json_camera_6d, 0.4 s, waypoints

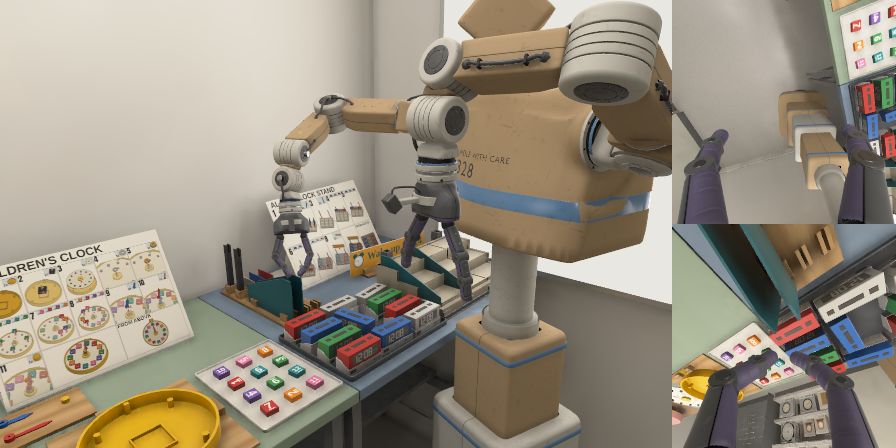R -106 120 1255, 7 99 -7, 99 -6 10, 13, tips 0 -15 146, 0 14 147. L 151 78 762, 4 96 29, -45 -24 86, 126, tips 0 75 146, 0 -74 147. Base. Camera 636, -3 -96 -29
{"right": {"position": [-0.106, 0.120, 1.255], "rotation": [-0.097, 0.080, 0.992, 0.993, -0.064, 0.102], "gripper": 0.013, "thumb": [0.000, -0.015, 0.146], "index": [0.000, 0.014, 0.147]}, "left": {"position": [0.151, 0.078, 0.762], "rotation": [-0.892, 0.159, -0.422, -0.450, -0.239, 0.861], "gripper": 0.126, "thumb": [0.000, 0.075, 0.146], "index": [0.000, -0.074, 0.147]}, "base": [0.000, 0.000, 0.000]}

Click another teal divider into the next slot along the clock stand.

{"right": {"position": [-0.142, 0.104, 1.335], "rotation": [-0.533, 0.131, 0.836, 0.812, -0.198, 0.549], "gripper": 0.013, "thumb": [0.000, -0.016, 0.146], "index": [0.000, 0.015, 0.147]}, "left": {"position": [0.151, 0.078, 0.762], "rotation": [-0.892, 0.159, -0.422, -0.450, -0.240, 0.860], "gripper": 0.126, "thumb": [0.000, 0.075, 0.146], "index": [0.000, -0.074, 0.147]}, "base": [0.000, 0.000, 0.000]}
